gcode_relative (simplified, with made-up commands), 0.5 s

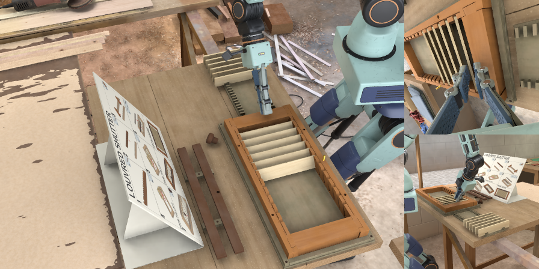R 338 118 77, -15 61 -78, 19 -76 -62, 12. Camera 548 1135 1056, -2 -69 -73, -100 5 -2

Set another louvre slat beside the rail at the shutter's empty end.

G91 G1 X18.2 Y-98.5 Z12.8 A-17.9 B-4.3 C0.6 S13.0
